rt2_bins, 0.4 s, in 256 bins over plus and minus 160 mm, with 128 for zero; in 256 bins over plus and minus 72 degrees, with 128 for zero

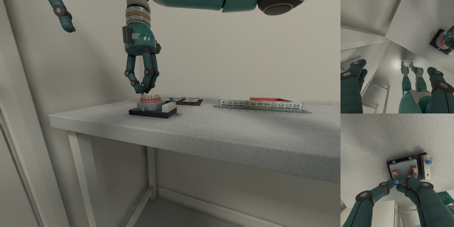R 521 36 72, 0 1 -100, -58 -82 -1, 2, tips 0 -14 145, 12 7 147, -12 5 145. L 452 231 192, 0 0 -100, 0 -100 0, 126, tips 0 75 145, 12 -74 147, -12 -74 147. Base. Camera 186 -10 80, 96 -10 -24, -11 -99 0

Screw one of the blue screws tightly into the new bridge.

0 131 129 128 128 129 42 255 128 131 127 128 124 126 128 125 127 128 128 128 128 128 128 0 128 128 128 128 128 128 128 128 128 128 128 128
